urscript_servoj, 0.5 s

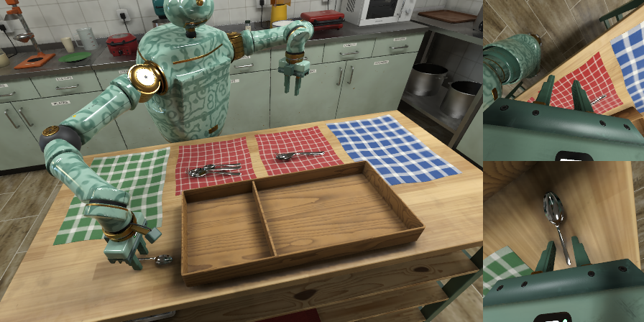R joints 50 81 -40 83 116 -104 -3, 448 -581 12, 0 0 -100, 56 -83 0, 32. L joints 110 52 -81 122 145 -123 23, 430 208 160, 0 -1 -100, 100 -3 0, 34. Torso joints 226. Base. Camera 896 -669 606, -51 58 -63, 78 62 -6
servoj([0.8708, 1.4145, -0.6978, 1.4530, 2.0235, -1.8131, -0.0472]) # right
rq_move(181) # right
servoj([1.9270, 0.9073, -1.4210, 2.1364, 2.5259, -2.1531, 0.4045]) # left
rq_move(175) # left
set_torso([0.226])
set_base([0.000, 0.000, 0.0000])

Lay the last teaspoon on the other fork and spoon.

servoj([0.8712, 1.4117, -0.6977, 1.4501, 2.0210, -1.8133, -0.0480]) # right
rq_move(255) # right
set_base([0.000, 0.000, 0.0001])
